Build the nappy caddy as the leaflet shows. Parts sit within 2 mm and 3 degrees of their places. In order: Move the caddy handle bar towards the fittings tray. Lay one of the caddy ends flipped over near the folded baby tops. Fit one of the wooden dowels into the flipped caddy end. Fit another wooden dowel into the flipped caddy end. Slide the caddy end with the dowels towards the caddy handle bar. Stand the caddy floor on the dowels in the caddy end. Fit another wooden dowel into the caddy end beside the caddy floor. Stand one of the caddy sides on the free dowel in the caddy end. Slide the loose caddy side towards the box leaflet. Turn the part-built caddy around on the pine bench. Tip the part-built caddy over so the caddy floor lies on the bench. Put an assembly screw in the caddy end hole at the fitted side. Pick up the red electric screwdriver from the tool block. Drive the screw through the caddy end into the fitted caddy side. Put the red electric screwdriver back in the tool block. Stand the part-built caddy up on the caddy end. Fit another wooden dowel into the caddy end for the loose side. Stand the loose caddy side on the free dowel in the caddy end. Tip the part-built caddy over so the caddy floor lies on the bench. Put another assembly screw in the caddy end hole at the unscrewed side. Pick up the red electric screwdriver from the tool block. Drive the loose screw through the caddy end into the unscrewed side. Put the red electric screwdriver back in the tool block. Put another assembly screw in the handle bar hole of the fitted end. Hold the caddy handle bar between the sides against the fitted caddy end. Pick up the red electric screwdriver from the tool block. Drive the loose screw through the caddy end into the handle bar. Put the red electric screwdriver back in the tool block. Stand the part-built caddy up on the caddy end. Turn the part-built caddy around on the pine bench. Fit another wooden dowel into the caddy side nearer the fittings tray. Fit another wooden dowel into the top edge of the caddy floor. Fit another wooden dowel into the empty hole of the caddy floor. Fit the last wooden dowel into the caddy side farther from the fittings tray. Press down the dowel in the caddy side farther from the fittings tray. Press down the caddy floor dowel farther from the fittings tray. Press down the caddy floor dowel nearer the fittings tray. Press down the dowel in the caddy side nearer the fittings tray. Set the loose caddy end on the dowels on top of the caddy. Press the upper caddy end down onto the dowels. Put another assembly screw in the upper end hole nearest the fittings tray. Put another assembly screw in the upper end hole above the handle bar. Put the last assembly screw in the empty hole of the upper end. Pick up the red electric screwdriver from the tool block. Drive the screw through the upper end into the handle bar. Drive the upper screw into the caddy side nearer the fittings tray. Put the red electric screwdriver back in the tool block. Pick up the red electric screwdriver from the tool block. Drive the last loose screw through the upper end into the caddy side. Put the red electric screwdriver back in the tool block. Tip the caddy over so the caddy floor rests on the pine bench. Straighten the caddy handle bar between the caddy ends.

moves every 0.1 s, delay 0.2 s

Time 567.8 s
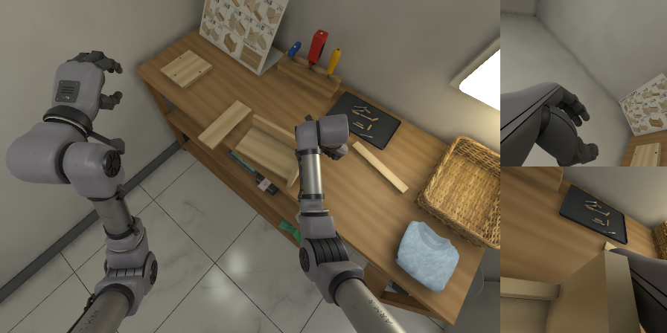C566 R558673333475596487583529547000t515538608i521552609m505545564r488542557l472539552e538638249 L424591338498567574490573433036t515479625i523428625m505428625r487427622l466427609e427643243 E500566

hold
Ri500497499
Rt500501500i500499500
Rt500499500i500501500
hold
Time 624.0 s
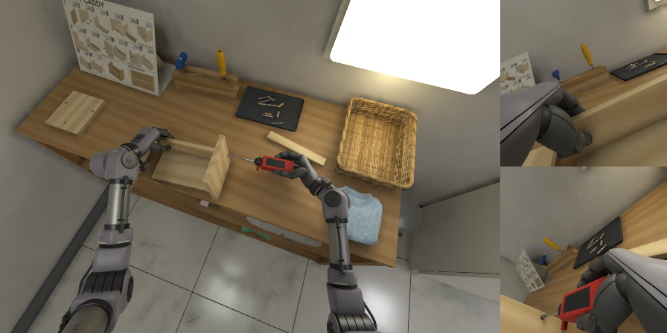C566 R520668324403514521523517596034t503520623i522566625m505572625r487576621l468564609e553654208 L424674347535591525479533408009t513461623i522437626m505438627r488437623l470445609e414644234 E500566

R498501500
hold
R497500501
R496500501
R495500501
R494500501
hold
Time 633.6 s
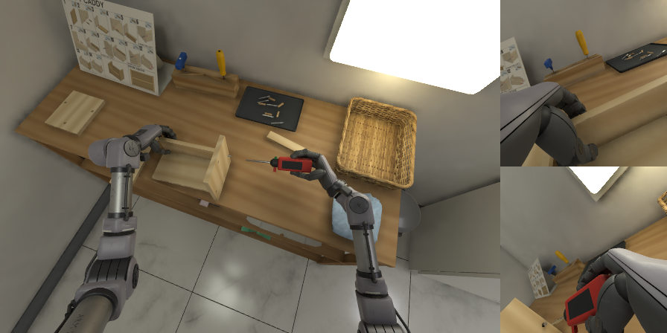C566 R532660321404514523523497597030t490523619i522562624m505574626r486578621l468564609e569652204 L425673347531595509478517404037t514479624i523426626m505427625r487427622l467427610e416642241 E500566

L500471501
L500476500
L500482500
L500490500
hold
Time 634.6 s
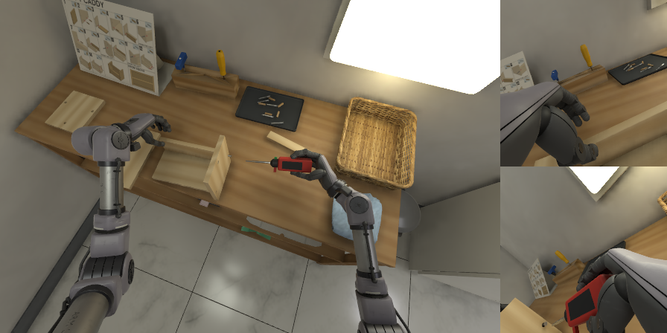C566 R532660321404514523523497597030t489523619i522562624m505574626r486578621l468564609e569652204 L427657347530595508475516405037t514479625i523428625m505428625r487427622l466427610e418640246 E500566

L555501512496514512500
R500499500 L557502512496515513500
L556503512496514513500
L555503511497514512500
L550503509497513511500
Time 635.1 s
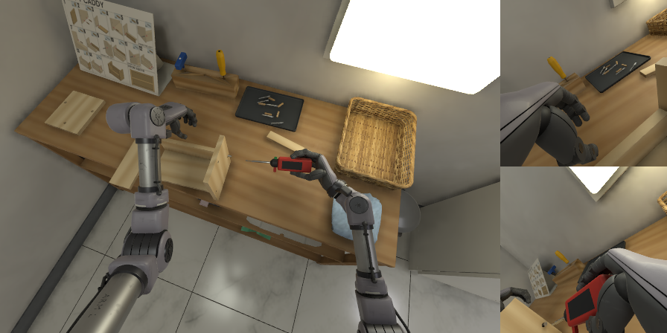C566 R532660321404514523523497597030t490523619i522562624m505574626r486578621l468564609e569652204 L451655352512599498453504412037t514479625i523428625m505428625r487427622l466427610e446633258 E500566

L543503508497511509500
Ri498479490r501493500 L533502507498508507500
L524501505499506505500
L513501503499503503500
L504500501500501501500
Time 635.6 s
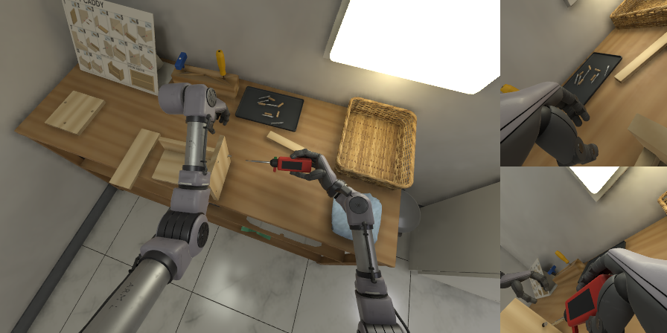C566 R532660321404514523523497597030t490523619i522562624m505574626r486578622l468564609e569652204 L473657356495600493437491423037t515479625i523428625m505428625r487427622l466427610e462624264 E500566

hold
L499500500
hold
hold
L482496499501494499500
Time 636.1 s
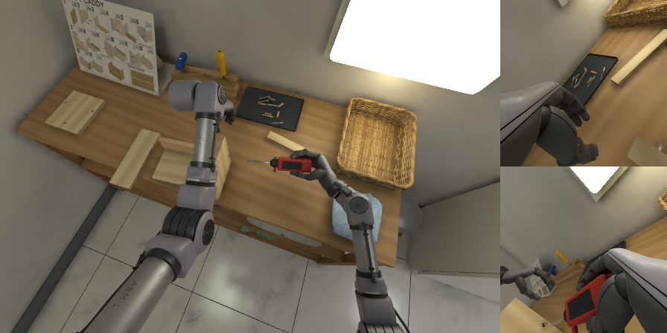C566 R532660321404514523523497597030t490523619i522562624m505574626r486578622l468564609e569652204 L475657356493599493436490424037t515479625i523428625m505428625r487427622l466427610e463623265 E500566

L462492498502487498500
L445488496503481497500
L438486495503478497500
L438485495504478497500
L445487496503481497500
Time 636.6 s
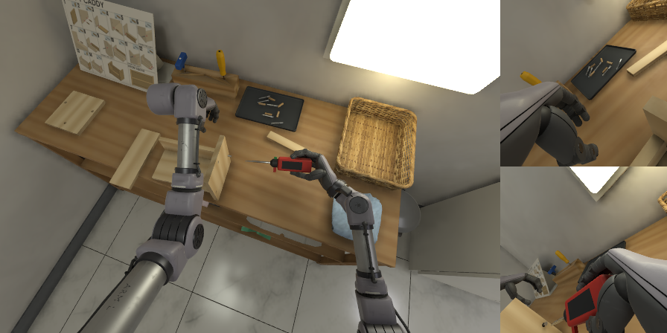C566 R532660321404514523523497597030t490523619i522562624m505574626r486578622l468564609e569652204 L455653355498600495455495411037t515479625i523428625m505428625r487427622l466427610e452630262 E500566

L457490497503485497500
L468492498502489498500
L484496499
L495498500500498500500
hold
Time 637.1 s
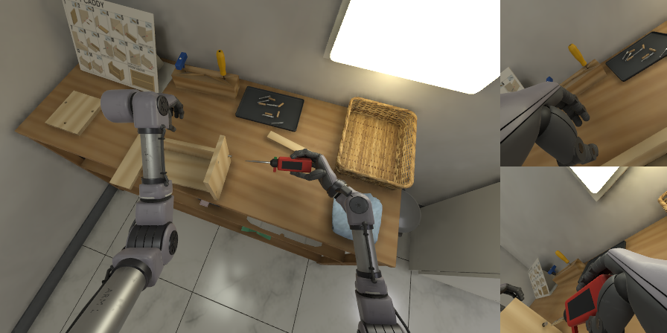C566 R532660321404514523523497597030t490523619i522562624m505574626r486578622l468564609e569652204 L436648354503600500478500403037t515479625i523428625m505428625r487427622l466427610e439633259 E500566

hold
B499499500
B492494497
B480485493
B468477488
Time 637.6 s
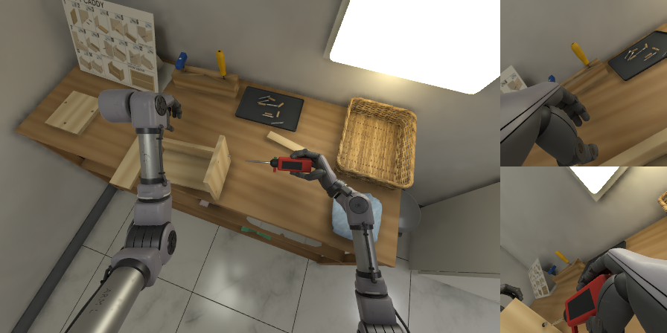C566 R532660321404514523523497597030t490523619i522562624m505574626r486578622l468564609e569652204 L435647354503600500478500402037t515479625i523428625m505428625r487427622l466427610e439633259 E500566

B464473487
Rt521543485i498478489r501492499 B468476488
B480485493
hold
hold
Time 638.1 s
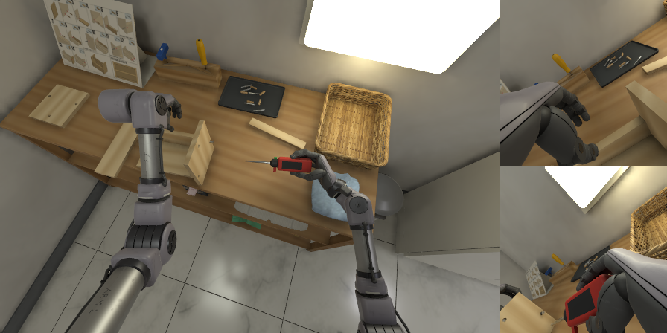C566 R533660320404515523523498597030t490523619i522562624m505574626r486578622l468564609e569652204 L436648353503600499478500402037t515479625i523428625m505428625r487427622l466427610e439633260 E500566

hold
hold
hold
hold
hold
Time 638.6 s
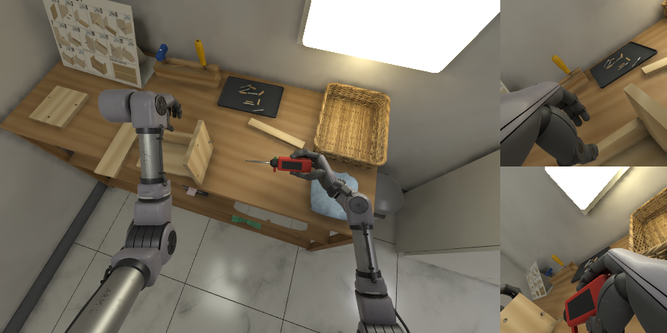C566 R532660321404514523523497597030t490523619i522562624m505574626r486578622l468564609e569652204 L436648354503600500478500402037t515479625i523428625m505428625r487427622l466427610e439633259 E500566

L500511501
L500522501
L500527500
L499520500
L500512500
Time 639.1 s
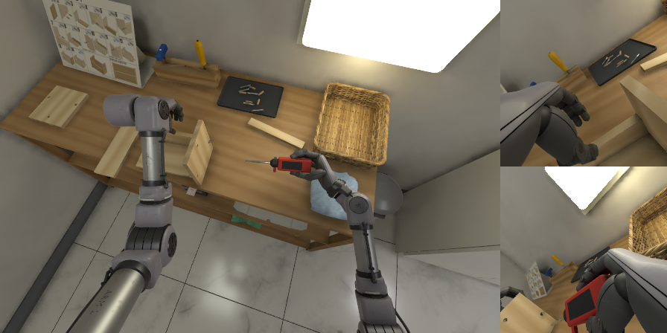C566 R532660321404514523523497597030t490523619i522562624m505574626r486578622l468564609e569652204 L436655354503600499478500402037t515479625i523428625m505428625r487427622l466427610e439635257 E500566

hold
hold
hold
L500510501
L499521501
L500529500
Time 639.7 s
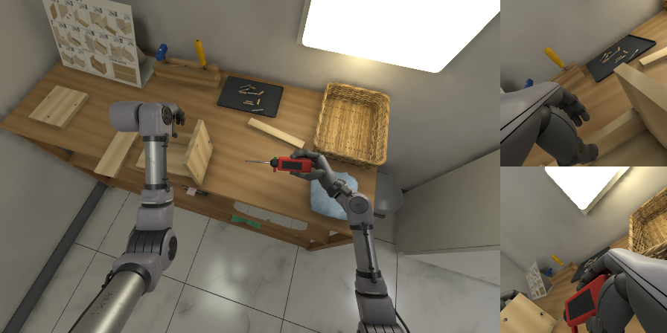C566 R532660321404514523523497597030t490523619i522562624m505574626r486578622l468564609e569652204 L436658354503600500478500402037t515479625i523428625m505428625r487427622l466427610e439636256 E500566

L500529500
L500524500
Rt522543486i498478489m500481493r501492499 L500519500
L500510500
L500504500
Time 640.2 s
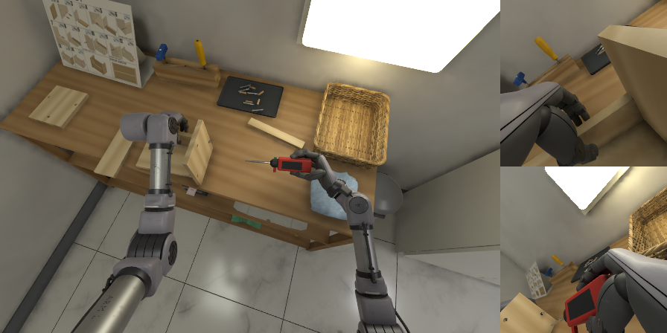C566 R532660321404514523523497597030t490523619i522562624m505574626r486578622l468564609e569652204 L435671354503600500478500402037t515479625i523428625m505428625r487427622l466427610e439638253 E500566

hold
hold
Lt500497500i500501500m500502500r500502500l500501500
Lt500494500i500505500m500505500r500505500l501504500
Lm500505500
Lt500495500i500505500m500505500r500505500l501505500
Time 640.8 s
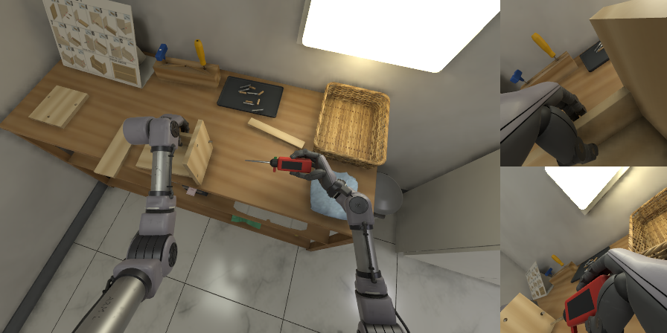C566 R532660321404514523523497597030t491522620i522562624m505574626r486578622l468564609e569652204 L435673354503600500478500402033t515477625i523429625m505429625r487429622l467428610e439638253 E500566

Lt500495500i500505500m500505500r500505500l501505500
Lt500495500i500505500m500505500r500505500l501505500
Lt500495500i500505500m500506500r500505500l501506500
Lt500495500i500505500m500506500r500505500l501506500
Lt500495500i500505500m500506500r500505500l501506500
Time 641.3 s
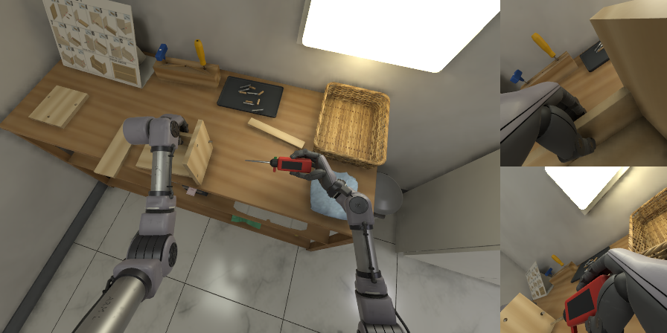C566 R532660321404514523523497597030t491522620i522562624m505574626r486578622l468564609e569652204 L435673354503600500478500402017t515469625i522437625m505437626r488437622l468436610e439638253 E500566

Lt500495500i500505500m500501500r500505500l501506500
Lt501491497i500504498m500503498r500501499l501505500
Lt503472488i499513495m500508496r500504498l500503499
Lt506457476i498521490m500513494r500506498l500505499
L500500500t508454471i498524488m500514493r500506498l500506499
Lt508454472m500515493l500505499
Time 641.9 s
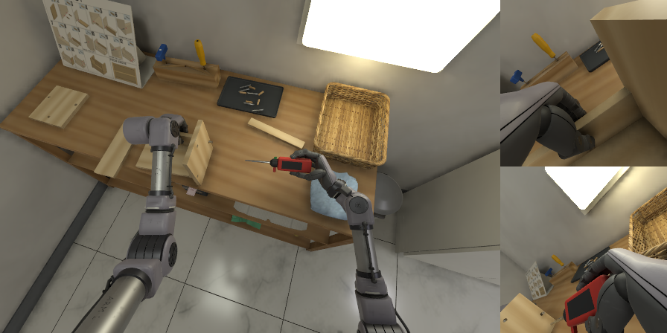C566 R532660321404514523523497597030t491522620i522562624m505574626r486578622l468564609e569652204 L435673354503600500478500403010t514466624i521441625m505441625r488440621l469441610e439638253 E500566

Li498524488r501507497l500506498
Lt508455472l500506498
Ll500505499
Rt520544485i498477488r502493499 Ll499504499
Ll499504499
Ll499504499
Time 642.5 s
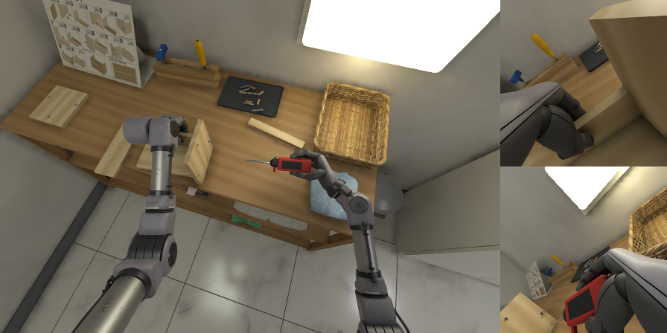C566 R532660321404514523523497597030t491522620i522562624m505574626r486578622l468564609e569652204 L435673354503600500477500403009t514465624i521441625m505441625r488441621l470441610e439638253 E500566

L500501499504499499500l499504499
L499503497508499499500l499504499
L499504495511499498500l499504499
L499505494510499498500l499504499
L499505495507499499500t508456473i498525488l499505499
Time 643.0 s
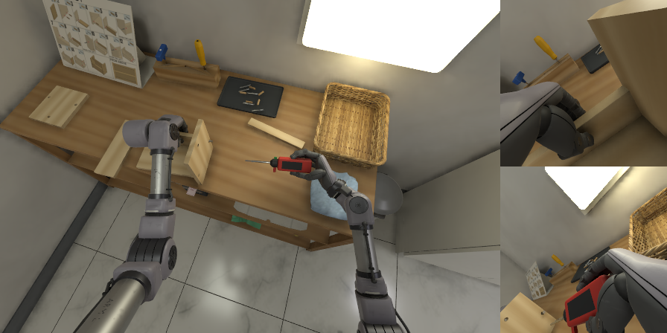C566 R532660321404514523523497597030t490522619i522561623m505574626r486578622l468564609e569652204 L435673354504600506478507403008t514464624i522441625m505441626r488441621l469440610e438641248 E500566

Ll499506498
Li498527487l499506498
L500504498l499507498
L500504498501499499500l499505499
L500505496504499499500t508458474l499505499
